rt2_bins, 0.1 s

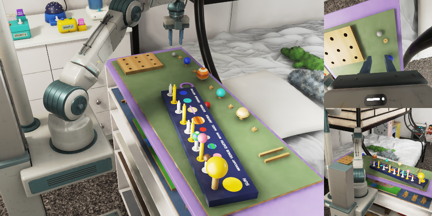R 634 352 111, -1 0 -100, 98 -20 -1, 37. Base. Camera -50 -999 754, 34 76 -56, 91 -42 -1

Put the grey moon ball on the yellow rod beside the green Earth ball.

0 131 137 124 128 128 128 169 128 128 128
